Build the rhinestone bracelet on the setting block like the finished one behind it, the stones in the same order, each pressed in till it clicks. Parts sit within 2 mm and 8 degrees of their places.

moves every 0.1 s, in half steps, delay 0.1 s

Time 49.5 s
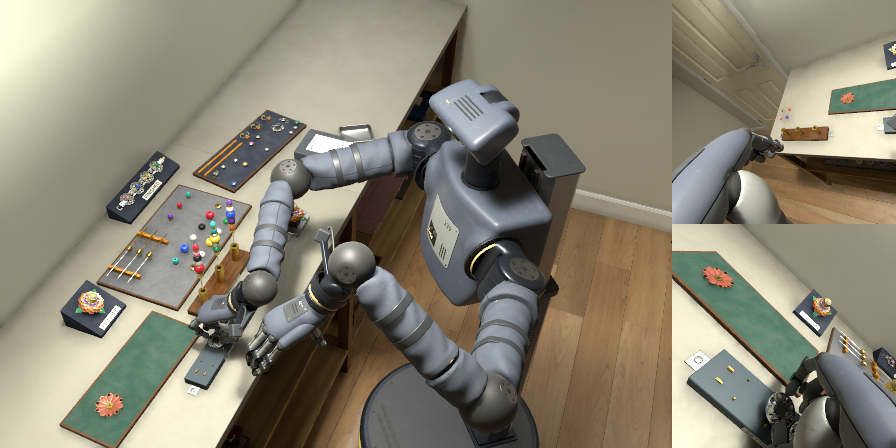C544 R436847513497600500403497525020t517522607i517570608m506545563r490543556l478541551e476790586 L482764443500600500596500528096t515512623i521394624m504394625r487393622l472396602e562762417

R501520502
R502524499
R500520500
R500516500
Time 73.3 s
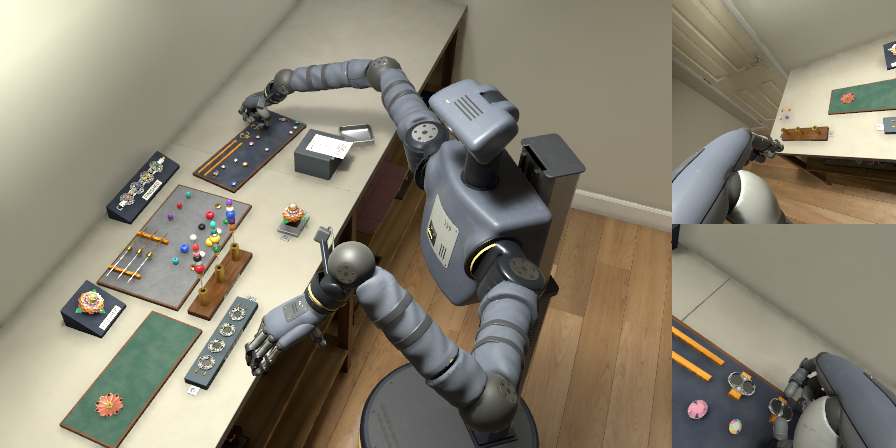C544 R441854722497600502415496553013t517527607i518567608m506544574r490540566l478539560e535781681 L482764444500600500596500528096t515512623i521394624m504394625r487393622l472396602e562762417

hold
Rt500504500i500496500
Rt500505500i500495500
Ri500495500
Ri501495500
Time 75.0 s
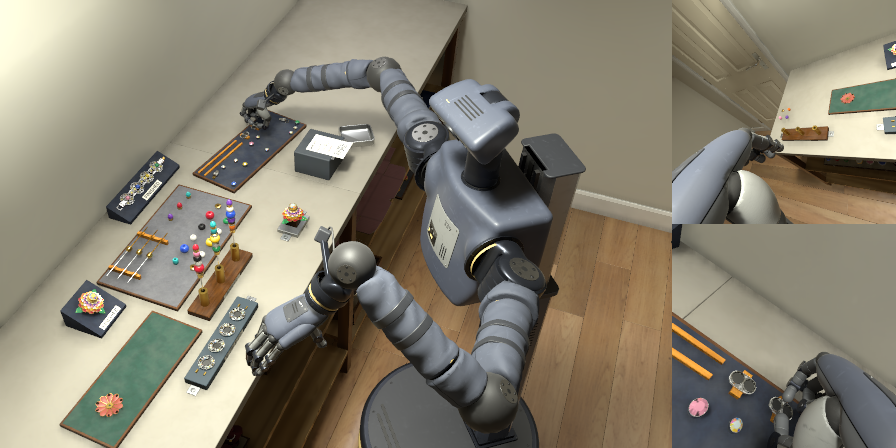C544 R442854722497600502415496552006t518531607i518561608m507544567r490540559l479540554e534781681 L482764444500600500596500528096t515512623i521394624m504394625r487393622l472396602e562762417

R500478496
R498464487m500501499r499501499l500501499
R495450467
R490438447500498500500
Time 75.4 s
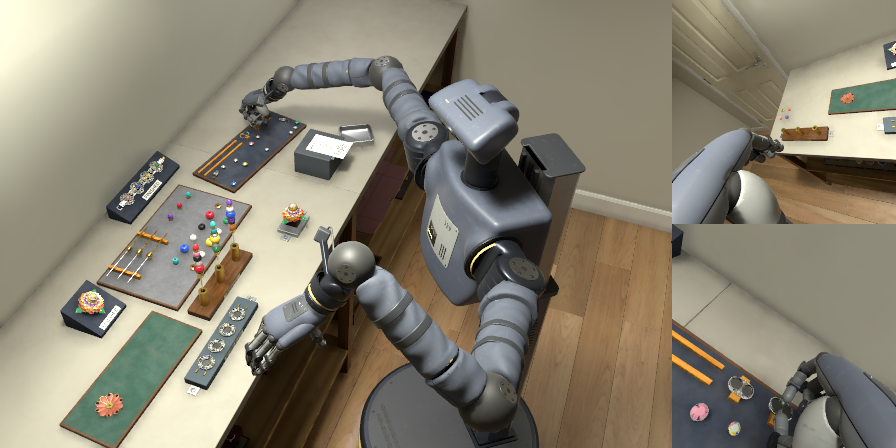C544 R441850721497600502415496552006t518531607i518560608m507544565r490541558l479541552e536780682 L482764444500600500596500528096t515512623i521394624m504394625r487393622l472396602e562762417

R486434431e521500506
R486436420499496498500e515502504
R485442414e504500503
R485446410500496500500e497498499
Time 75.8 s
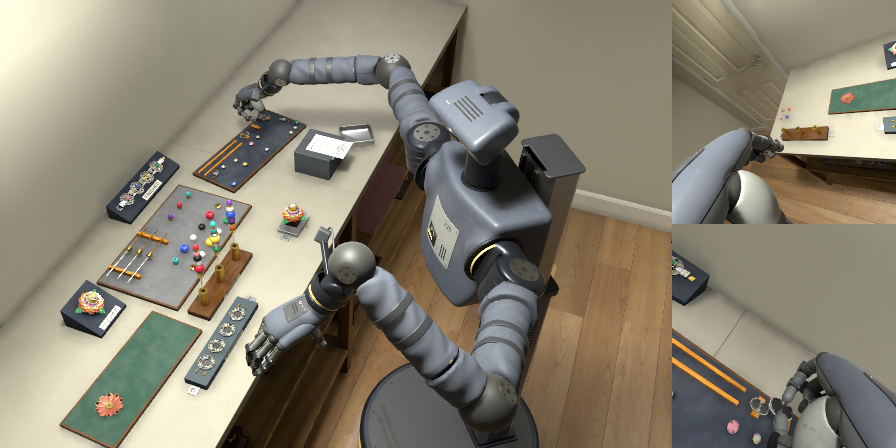C544 R439836706497600502414496550006t518531607i518560608m507545564r490542557l478542552e541779683 L482764443500600500596500528096t515512623i521394624m504394625r487393622l472396602e562762417

R483452406e490502498
R483454406500496500500
R484458403499496498500
R483462401499496498500
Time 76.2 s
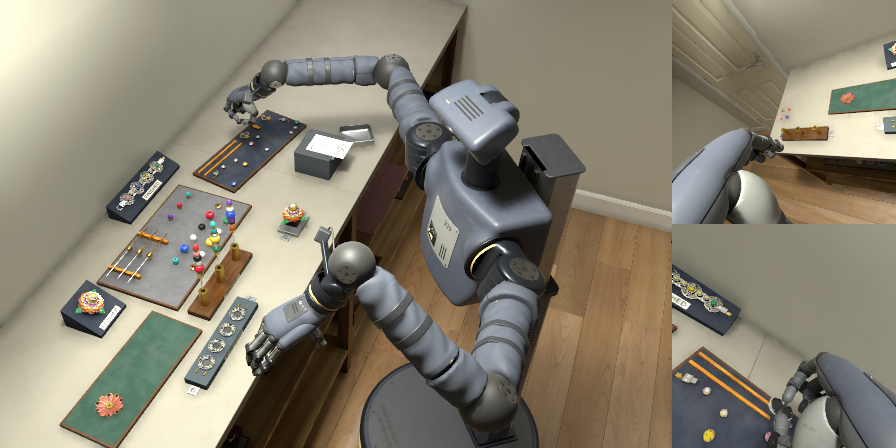C544 R435825686496600502413496548006t518531607i518560608m507545564r490542557l478542552e539779682 L482764443500600500596500528096t515512623i521394624m504394625r487393622l472396602e562762417

R483466401
R484470399498496501500
R483474397
R483478397499496498500
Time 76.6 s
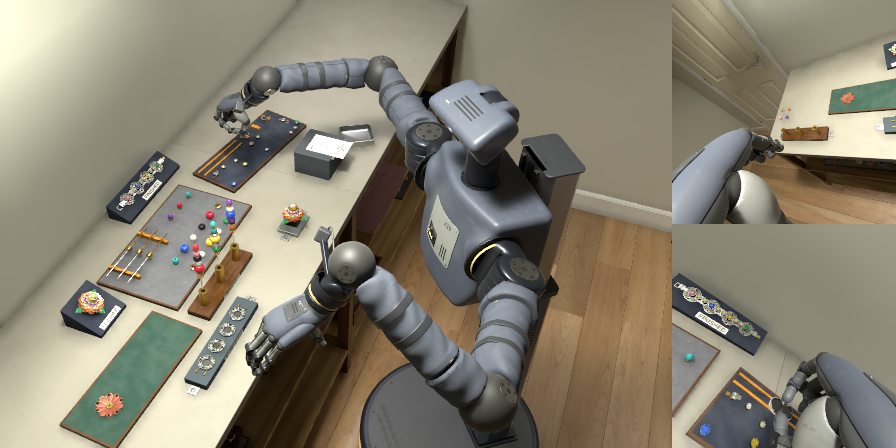C544 R432817664496600502411496546006t518531607i518560608m507545564r490542557l478542552e531779680 L482764444500600500596500528096t515512623i521394624m504394625r487393622l472396602e562762417

R483480397499496498500
R483482397500496500500e439494470
R482484395500496500500e437490466 Le502498499
R484484394e433490459
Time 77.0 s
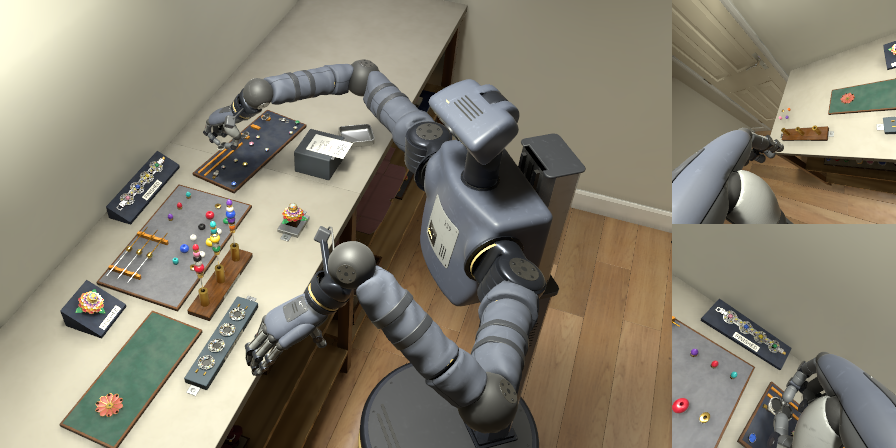C544 R428812642497600501410496544006t518531607i518560608m507545564r490542557l478542552e518779675 L482764444500600500596500528096t515512623i521394624m504394625r487393622l472396602e562762417

R483484397500498500500
R481484398500496500500
R481484398
R483480397500498500500
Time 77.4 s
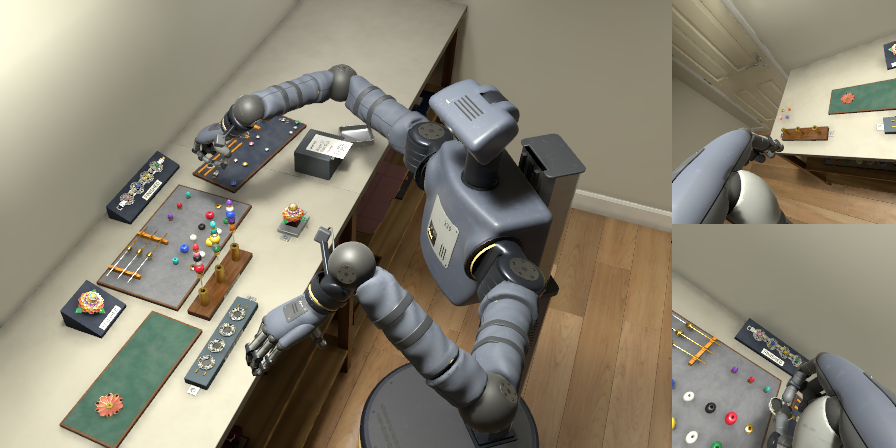C544 R424809619497600501409496542006t518531607i518560608m507545564r490542557l478542552e504778665 L482764443500600500596500528096t515512623i521394624m504394625r487393622l472396602e562762417

R483478397500498500500t499503497r500501500e438484432
R481476398500498500500e443480430
R481476398500498500500e448480425
R481476398
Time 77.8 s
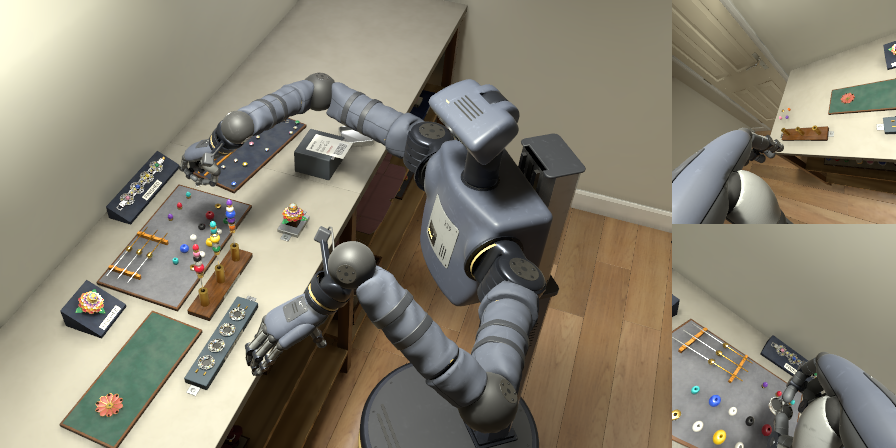C544 R420804596497600501409496541006t518532607i518561608m507545564r490542557l478542552e490774650 L482764444500600500596500528096t515512623i521394624m504394625r487393622l472396602e562762417

R481476398500498500500
R483476397
R486480398
R489484396498498501500
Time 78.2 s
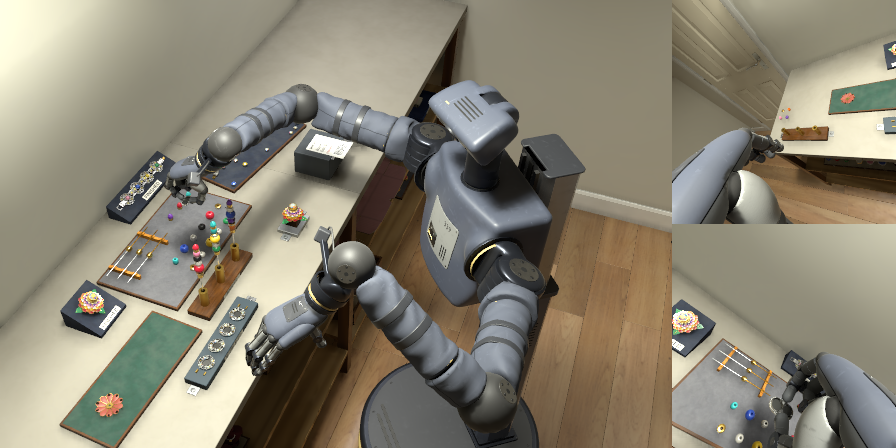C544 R416799573497600502408497539006t518532606i518561609m507545564r490542557l478542552e480771631 L482764444500600500596500528096t515512623i521394624m504394625r487393622l472396602e562762417

R491490395e479484408
R496498395e486484407
R503510396501498502500
R508524398
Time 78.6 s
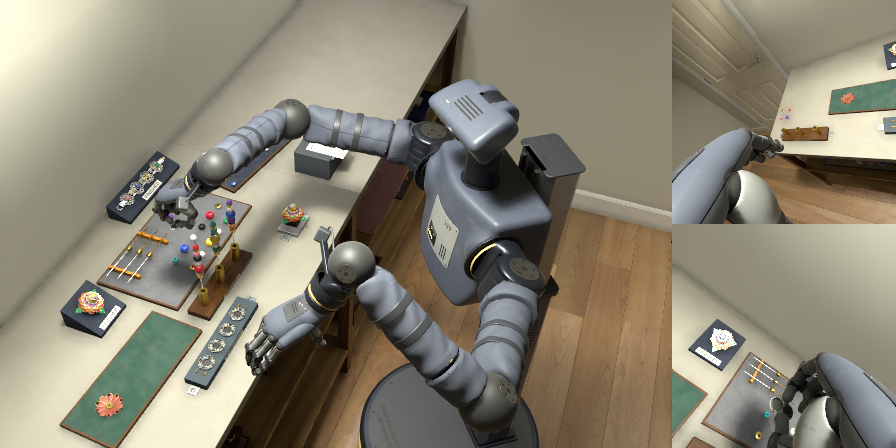C544 R414797550497600501408497539006t518532606i518561609m507545564r490542557l478542552e475767610 L482764444500600500596500528096t515512623i521394624m504394625r487393622l472396602e562762417

R514540406
R523554415
R528566426
R532572433e504530449
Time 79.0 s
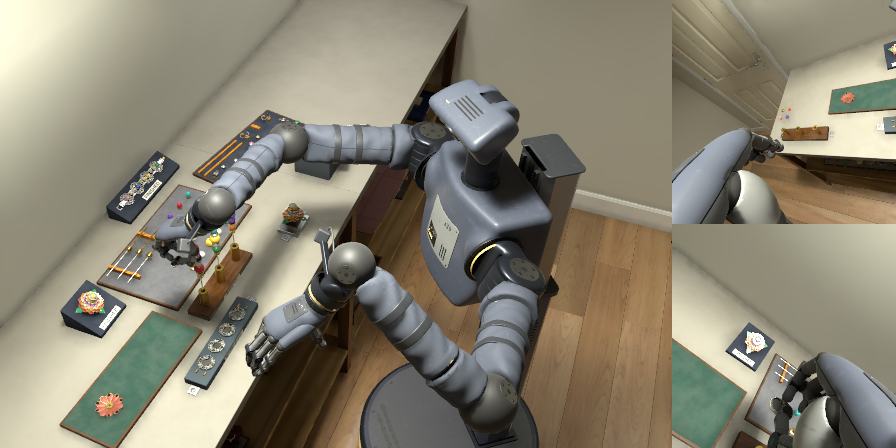C544 R417805529497600502408496538006t518532606i518561609m507545564r490542557l478542552e475771592 L482764443500600500596500528096t515512623i521394624m504394625r487393622l472396602e562762417

R535580440e506532457
R536584447
R537586453
R536588460
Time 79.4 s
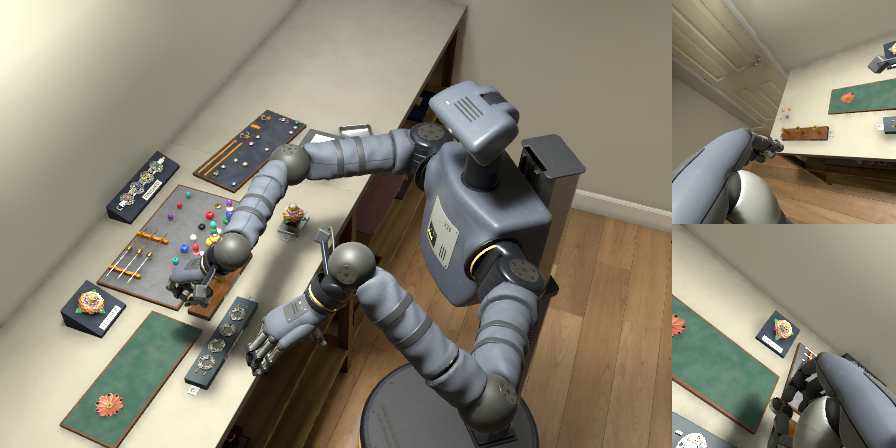C544 R425823516497600502408496538006t518532606i518561609m507545564r490542557l478542552e476779582 L482764443500600500596500528096t515512623i521394624m504394625r487393622l472396602e562762417

R533586468
R528576475
R519558484e508526485
R512540492
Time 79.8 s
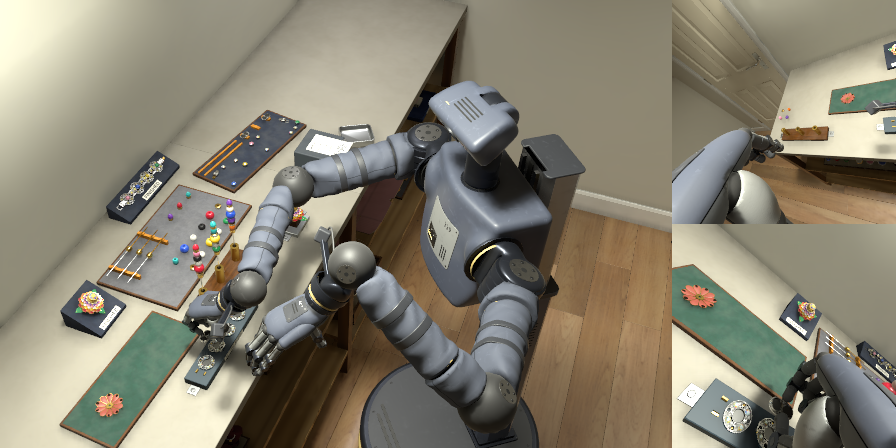C544 R432841508497600502408496538006t518532606i518561609m507545564r490542557l478542552e478790576 L482764443500600500596500528096t515512623i521394624m504394625r487393622l472396602e562762417

R504520500
hold
hold
R500498500
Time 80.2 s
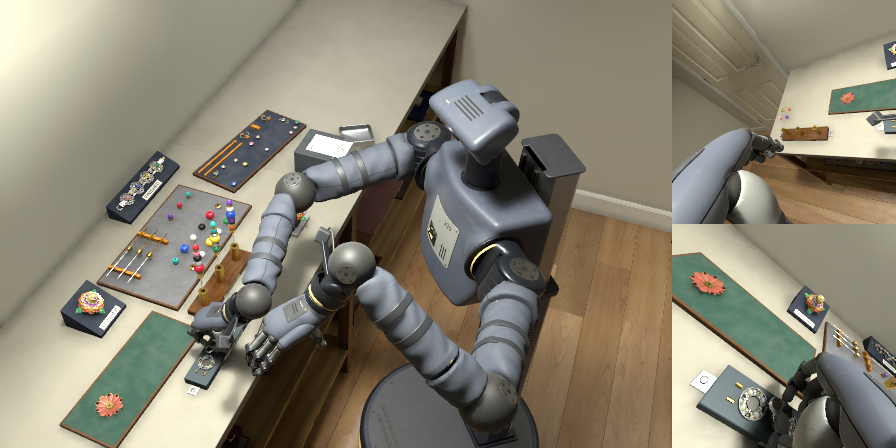C544 R434847507496600501408496538006t518532606i518561609m507545564r490542557l478542552e479792575 L482764443500600500596500528096t515512623i521394624m504394625r487393622l472396602e562762417

hold
hold
R500510500500498500500
R500520500
R500522500
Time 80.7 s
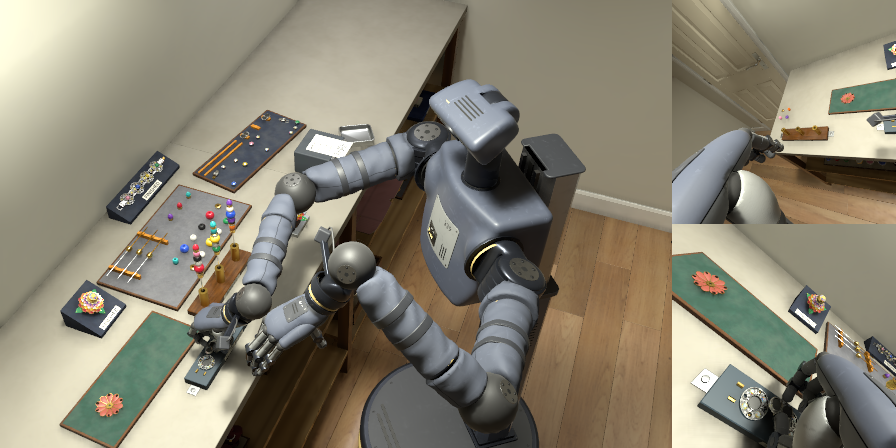C544 R434848507497600501407496537006t518532606i518561609m507545564r490542557l478542552e479792575 L482764443500600500596500528096t515512623i521394624m504394625r487393622l472396602e562762417

R500520500
R500516500
R500512500
hold
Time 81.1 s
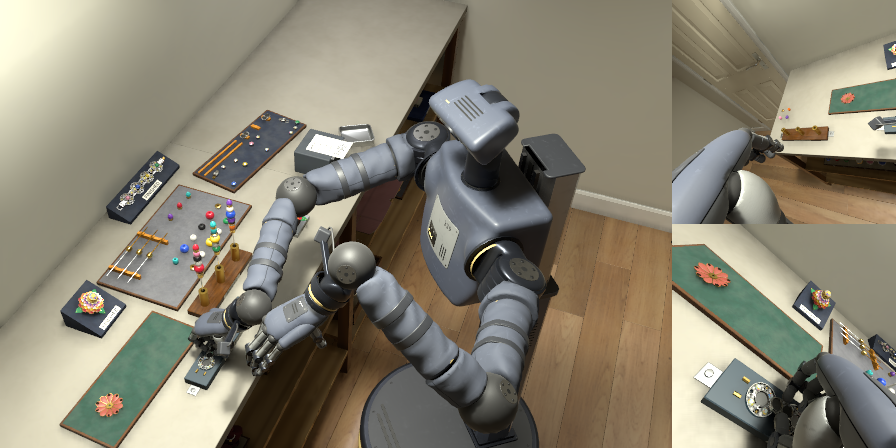C544 R433852507497600501407496537006t518532606i518561609m507545564r490542557l478542552e480795575 L482764443500600500596500528096t515512623i521394624m504394625r487393622l472396602e562762417

hold
hold
Rt499501499i500497498
Rt500499500i500499500
Rt500498500i500502500
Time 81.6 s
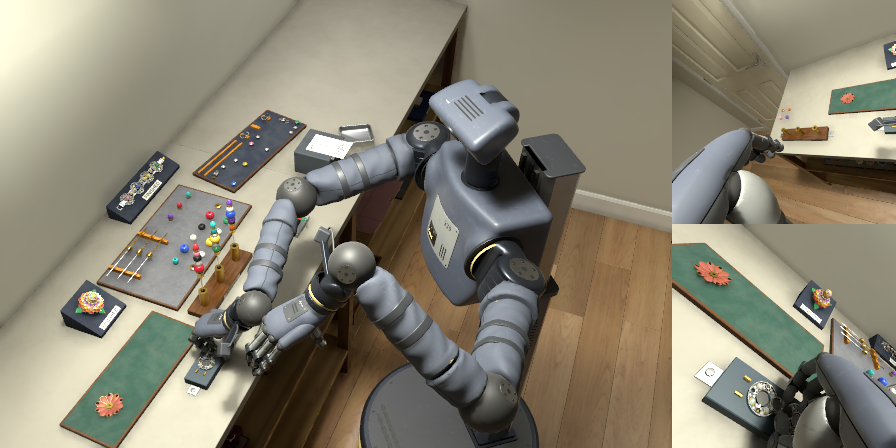C544 R433852507496600501407496537006t517532606i518561608m507545564r490542557l478542552e480795575 L482764443500600500596500528096t515512623i521394624m504394625r487393622l472396602e562762417

Rt500497500i500503500
Rt500495500i499507500m500500502r500499502l500499501
Rt500497500m500499505r500498503
Ri500503499m500500506r500497504l501498503
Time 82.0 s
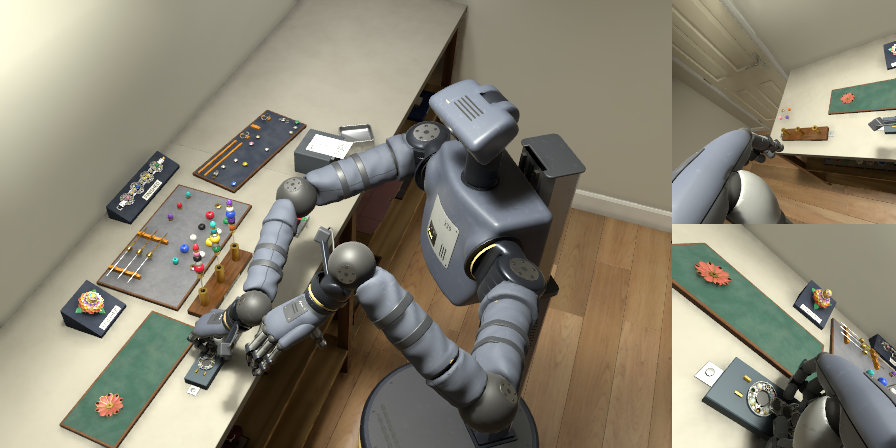C544 R433852507497600501407496537013t517527606i517566608m507545566r490542558l478541553e480795575 L482764443500600500596500528096t515512623i521394624m504394625r487393622l472396602e562762417

Rm500500506r500498504l501498504
R501496502m500500505r500500502l501499505
R501490502r500500502l500500504
R498480501r500500502l500500502
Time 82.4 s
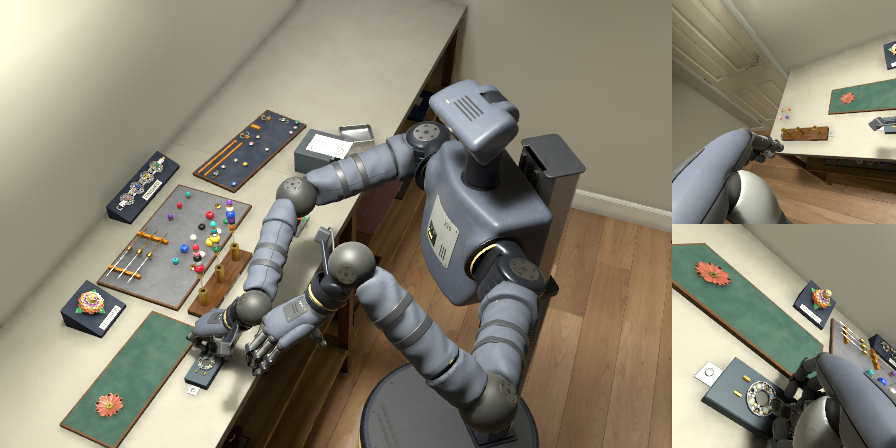C544 R434852507497600501407496537014t518527606i518567608m507544573r490540563l479539557e480795575 L482764443500600500596500528096t515512623i521394624m504394625r487393622l472396602e562762417

R496468502r500500502l500500501
R493450508l500500501
R486430516r500501501e489458514
R477416525r500501501e487448520
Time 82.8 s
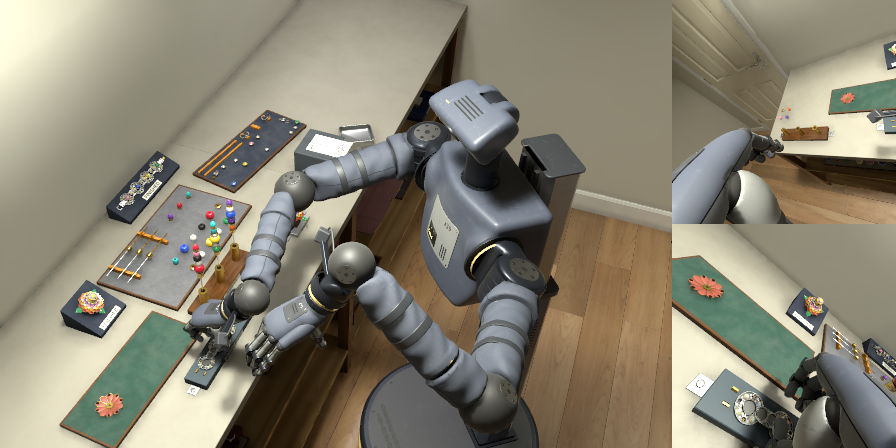C544 R432843508496600501407496537014t518527606i518567608m507544574r490540565l478539559e479792576 L482764443500600500596500528096t515512623i521394624m504394625r487393622l472396602e562762417

R473408531
R470406539r500500501
R468406544
R469410551
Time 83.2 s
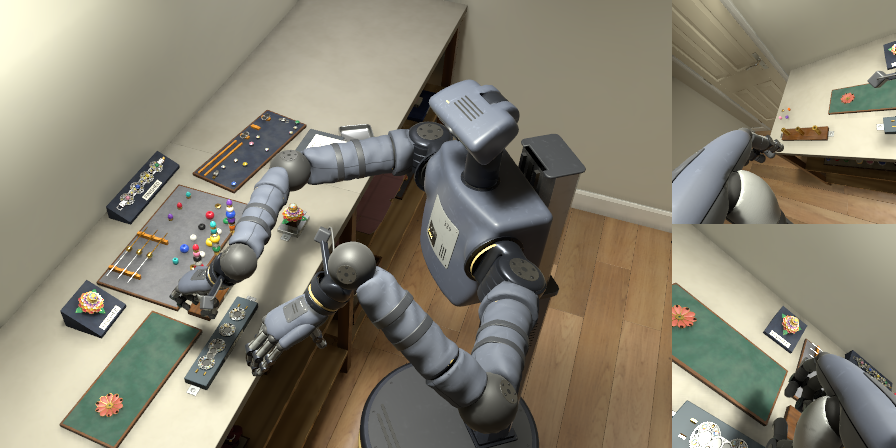C544 R426823516497600501407496537014t518527606i518567608m507544574r490540566l478539560e476781582 L482764443500600500596500528096t515512623i521394624m504394625r487393622l472396602e562762417

R470414557e495454545
R472422565e496456551
R476428574500502500500e498462555
R480442583
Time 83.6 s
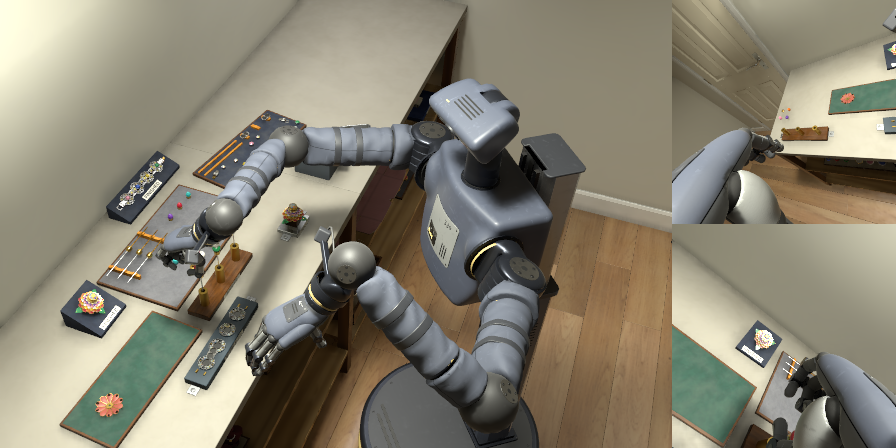C544 R420805529497600501407496537014t518527606i518567608m507544574r490540566l478539560e475771592 L482764443500600500596500528096t515512623i521394624m504394625r487393622l472396602e563761417

R484454595
R492470602
R498484606
R503498607e515500595
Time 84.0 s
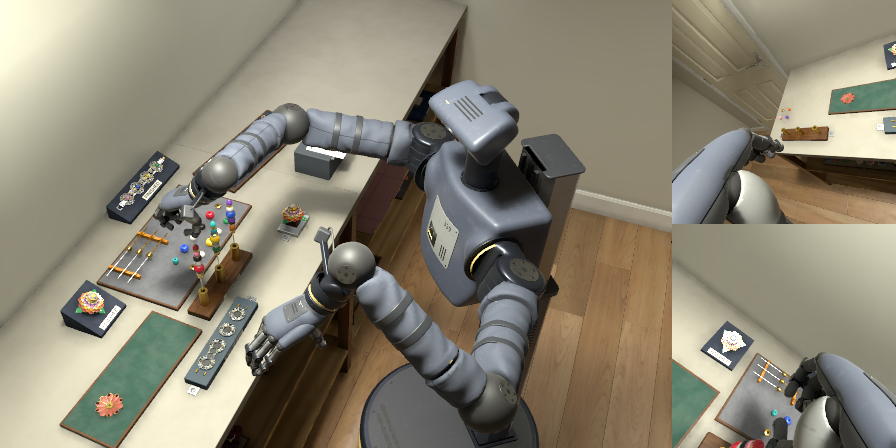C544 R417796550496600501407496538014t518527606i518567608m507544574r490540566l478539560e475768609 L482764443500600500596500528096t515512623i521394624m504394625r487393622l472396602e562762417

R507506606500502500500
R511512604
R513518605
R513522605501502497500
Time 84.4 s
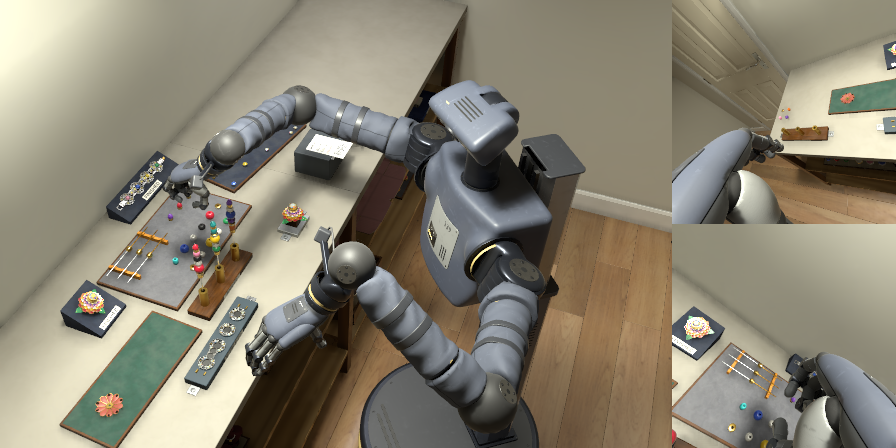C544 R419798573496600501408496538014t518527606i518567608m507544574r490540566l478539560e480770630 L482764443500600500596500528096t515512623i521394624m504394625r487393622l472396602e562762417

R515522604
R517522603500502500500e548514581
R519522602e558508583
R521522603500502500500
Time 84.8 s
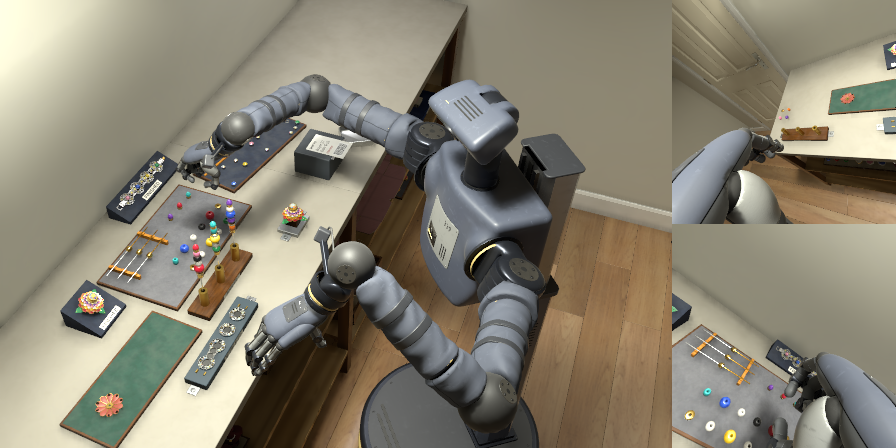C544 R422803596496600501408496540014t518527606i518567608m507544574r490540566l478539560e489774649 L482764444500600500596500528096t515512623i521394624m504394625r487393622l472396602e562762417

R520520604
R519518602500502500500
R520516604
R520514604500502500500
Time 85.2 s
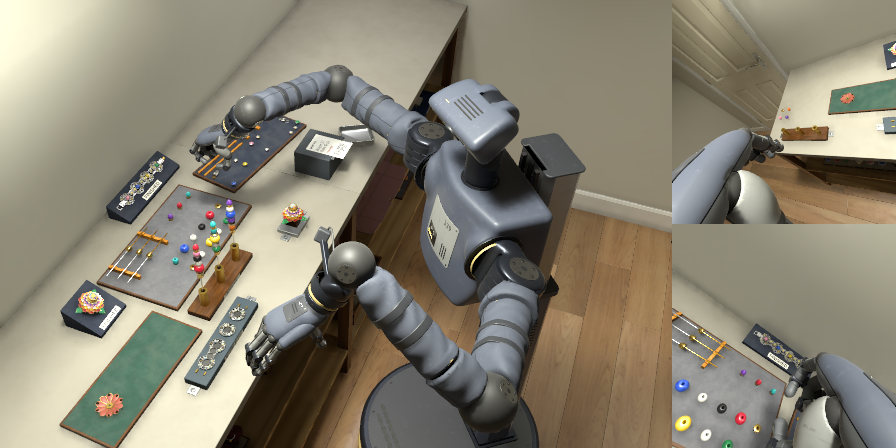C544 R426807619496600501409496541014t518527606i518567608m507544574r490540566l478539560e503777665 L482764444500600500596500528096t515512623i521394624m504394625r487393622l472396602e562762417

R520510604500504500500
R520510604
R520508606
R520508606502502499500
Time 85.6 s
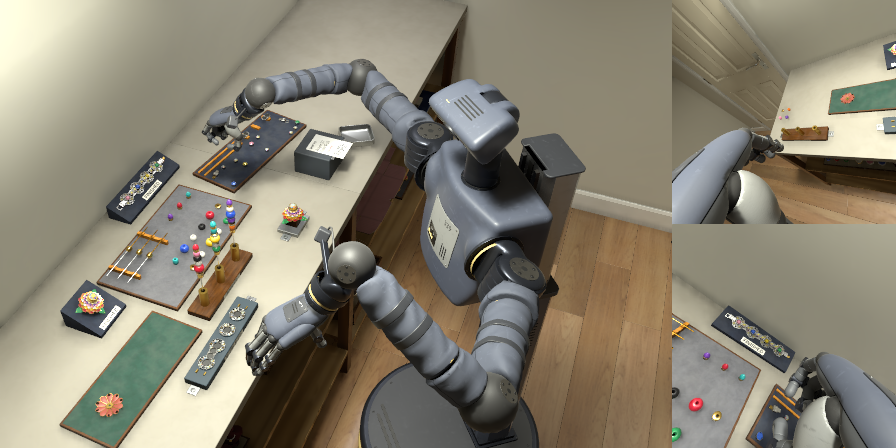C544 R430810642496600501409496542014t518527606i518567608m507544574r490540566l478539560e519779675 L482764444500600500596500528096t515512623i521394624m504394625r487393622l472396602e562762417

R521510603500504500500
R520512604500504500500
R520514604
R520516604500502500500
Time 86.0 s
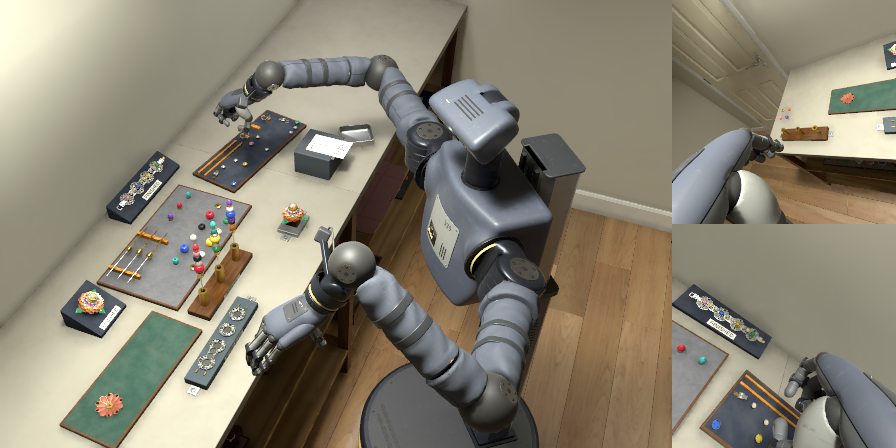C544 R435812665497600501410497544014t518527606i518567608m507544574r490540566l478539560e532779681 L482764444500600500596500528096t515512623i521394624m504394625r487393622l472396602e562762417

R521518603500504500500e544504512
R520524601e536504509
R520528599500504500500e529504508
R520534599
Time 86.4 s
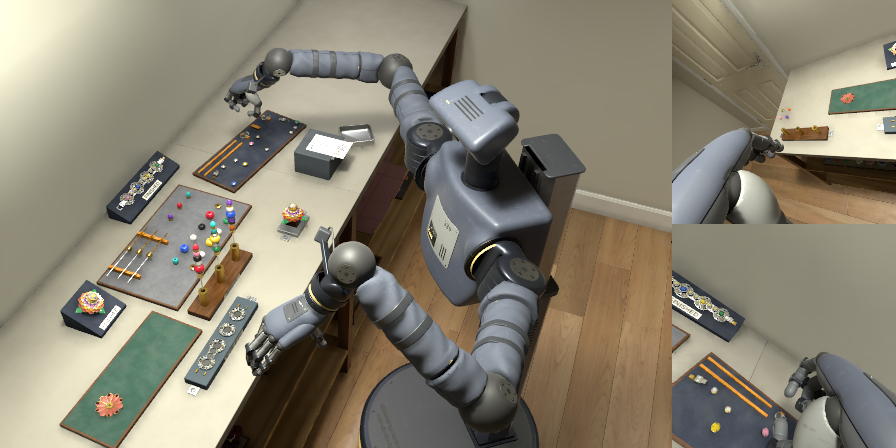C544 R439817688497600501411497546014t518527606i518567608m507544574r490540566l478539560e542779683 L482764444500600500596500528096t515512623i521394624m504394625r487393622l472396602e562762417

R519538598501504502500
R518542596
R518546596502502499500
R519550593502504499500
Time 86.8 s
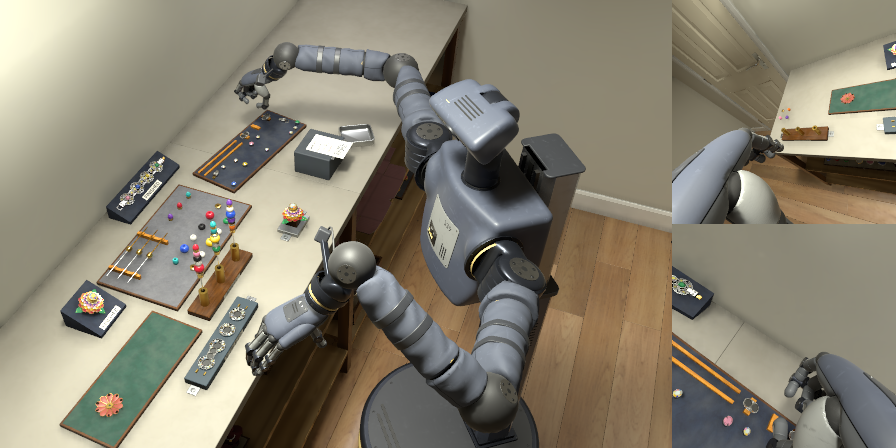C544 R443825709497600501412497548014t518527606i518567608m507544574r490540566l478539560e546779683 L482764444500600500596500528096t515512623i521394624m504394625r487393622l472396602e562762417

R516554588
R515558582500502500500
R513558572500502500500
R510552553501502502500
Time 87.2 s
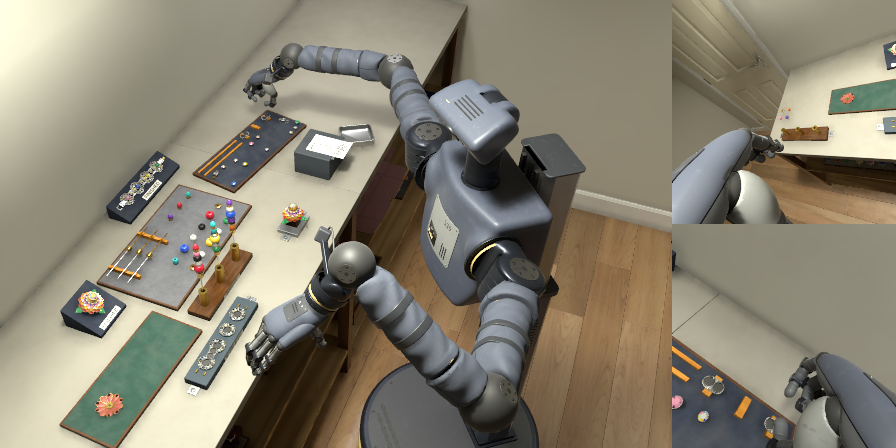C544 R447838728497600501413497550014t518527606i518567608m507544574r490540566l478539560e542780683 L482764444500600500596500528096t515512623i521394624m504394625r487393622l472396602e562762417

R506540530
R504526513
hold
hold
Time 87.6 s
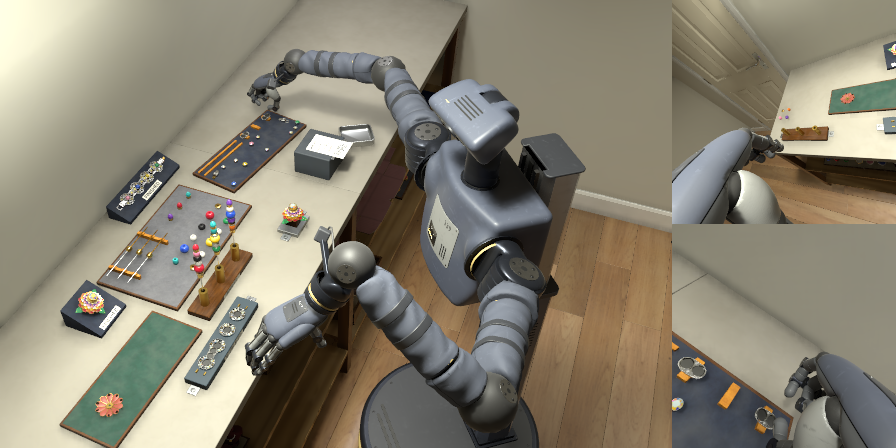C544 R448845734497600501413496550014t518527606i518567608m507544574r490540566l478539560e538780682 L482764444500600500596500528096t515512623i521394624m504394625r487393622l472396602e562762417

hold
R500500500
R502508499500502500500
R504522498500504500500
R504530498502504499500
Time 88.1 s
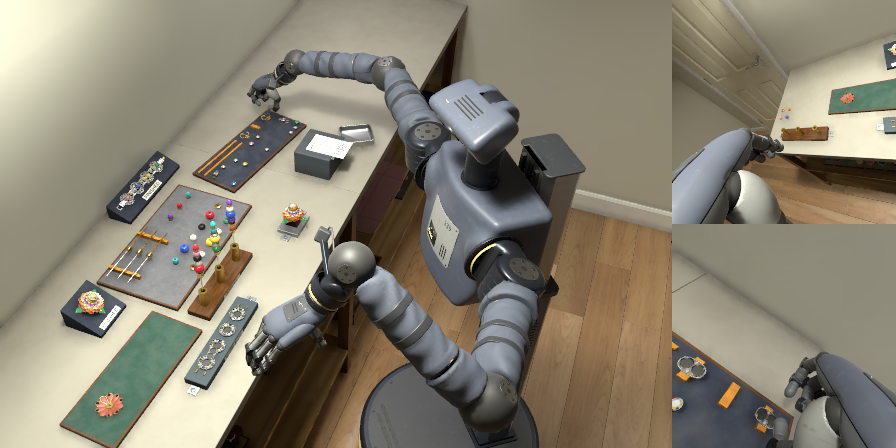C544 R448846734497600501414496551014t518527606i518567608m507544574r490540566l478539560e538781682 L482764444500600500596500528096t515512623i521394624m504394625r487393622l472396602e562762417

R501532497
R499528498
R500520500
R500512500
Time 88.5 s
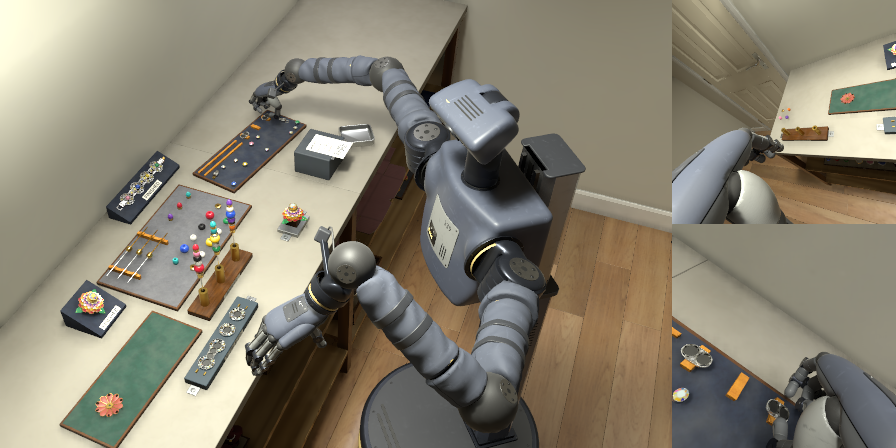C544 R449853734497600502415496552014t518527606i518567608m507544574r490540566l478539560e536781682 L482764444500600500596500528096t515512623i521394624m504394625r487393622l472396602e562762417

hold
hold
hold
Rt500504500i500496500
Rt500505500i500495500
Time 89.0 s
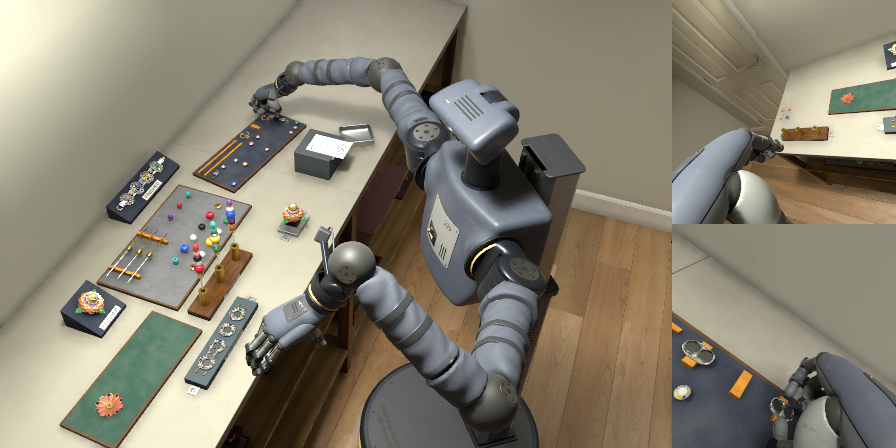C544 R449854734497600502415496552014t517527606i518567608m507544574r490540566l478539560e535781681 L482764444500600500596500528096t515512623i521394624m504394625r487393622l472396602e562762417

Ri500495500
Ri500495500
Ri501495500
Rt500499500i500499500
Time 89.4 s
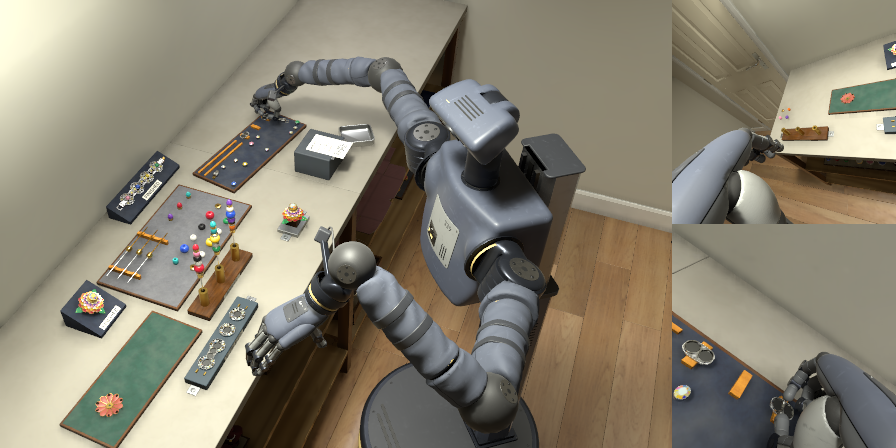C544 R449854734497600502415496552006t517531606i518562608m507544574r490540566l478539560e535781681 L482764444500600500596500528096t515512623i521394624m504394625r487393622l472396602e562762417

Rt500500499i500498499r500500499l501500499
Rt500502499i500497498m500500497r500500497l501500497
hold
Rt501504499i501496499m500500497r500500497l501500497
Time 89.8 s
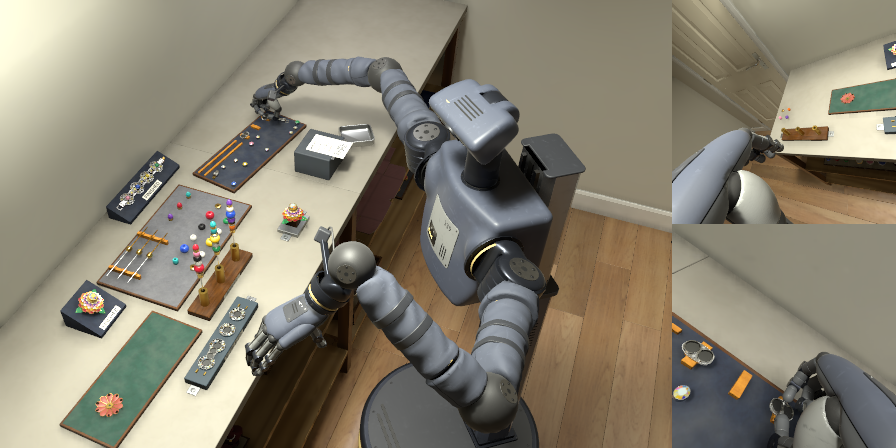C544 R449854734497600502415496552006t517531606i518560608m507544573r490540565l479539558e535781681 L482764444500600500596500528096t515512623i521394624m504394625r487393622l472396602e562762417

Ri501495498m500500497r500500497
Rt500503498m500500497r500500497l500500498
Rm500500497r500500497l500500498
R500500500
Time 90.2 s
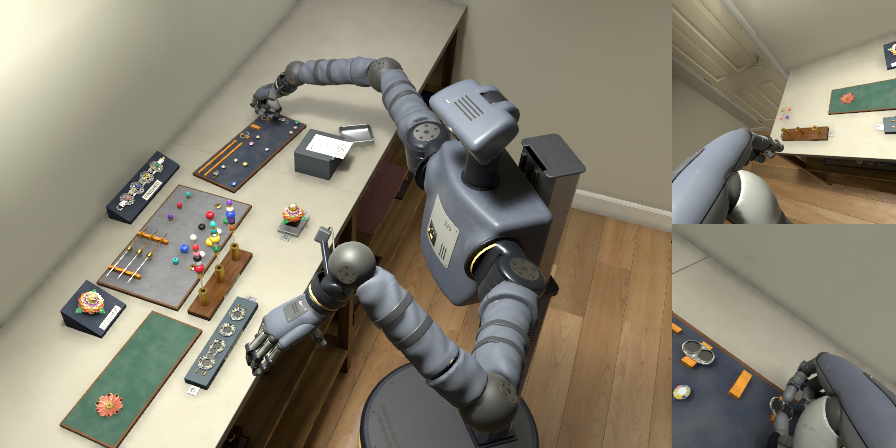C544 R449854734497600502415496552006t518532606i518561608m507544569r490540561l479539555e535781681 L482764443500600500596500528096t515512623i521394624m504394625r487393622l472396602e562762417

R500496500m500500497r500501498l500501498
R500490500
R500482500
R500476500r500501499l500501499
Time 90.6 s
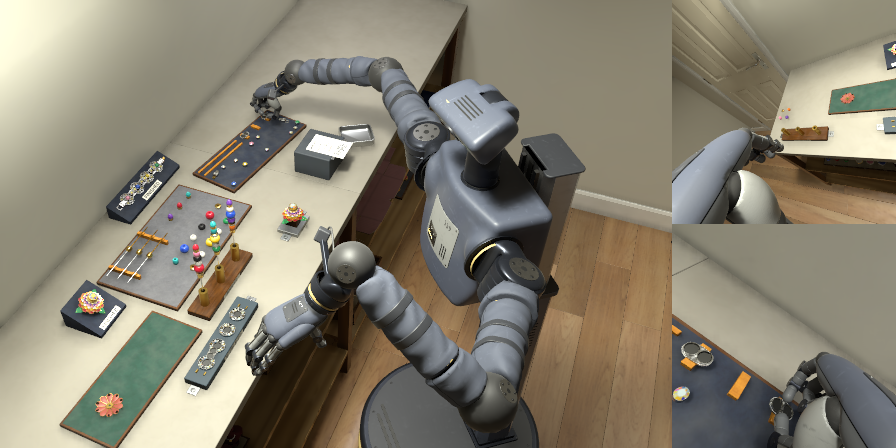C544 R449853734497600502415496552006t518532606i518561608m507544565r490541558l479540553e536781682 L482764444500600500596500528096t515512623i521394624m504394625r487393622l472396602e562762417

R502484499
hold
hold
hold
hold
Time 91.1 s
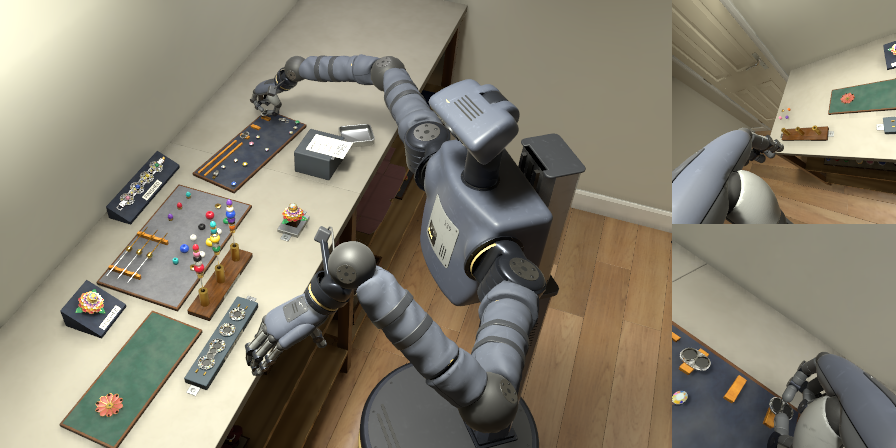C544 R449850734497600502415496552006t518532606i518561608m507544565r490541558l478541552e537781682 L482764444500600500596500528096t515512623i521394624m504394625r487393622l472396602e562762417

Re500510500
Re502514499
Re502514499
R500500500e504518500 Le500498500
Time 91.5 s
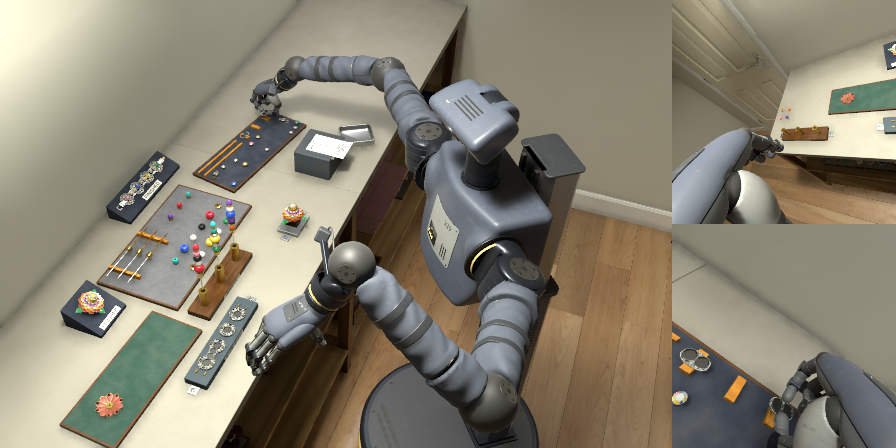C544 R449850734497600502415496552006t518532606i518561608m507544565r490541558l478541552e537781682 L482764444500600500596500528096t515512623i521394624m504394625r487393622l472396602e562762417

Re506526499
hold
Re502516499
Re504518500
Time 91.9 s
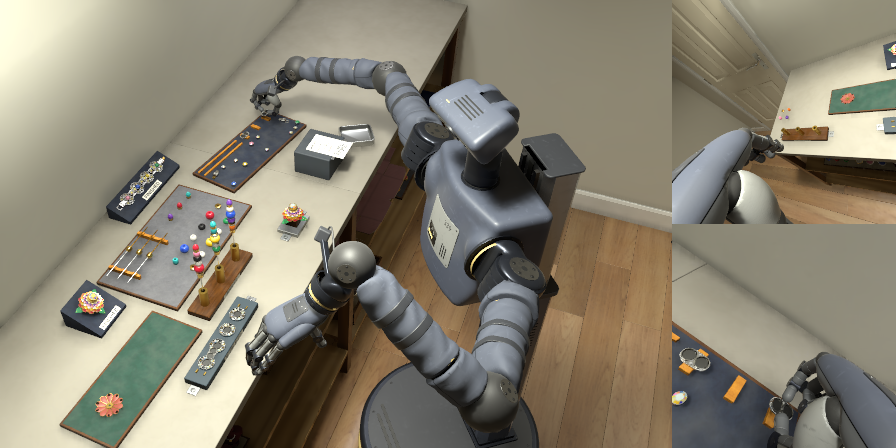C544 R449850734497600502415496552006t518532606i518561608m507544565r490541558l478541552e538784682 L482764444500600500596500528096t515512623i521394624m504394625r487393622l472396602e563761417

Re506518499
Re502520499
Re504520498
Re502520499
